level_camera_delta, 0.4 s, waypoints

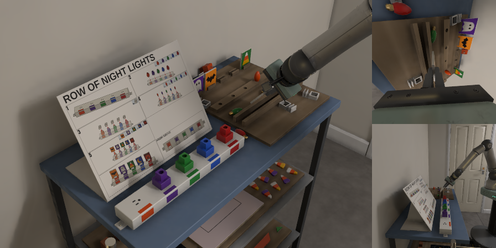R 256 736 1141, -25 76 59, -57 -61 54, 5. Base. Camera 1703, 0 61 80, 100 0 0

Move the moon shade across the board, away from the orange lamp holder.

R502507492501501500495 B500500500
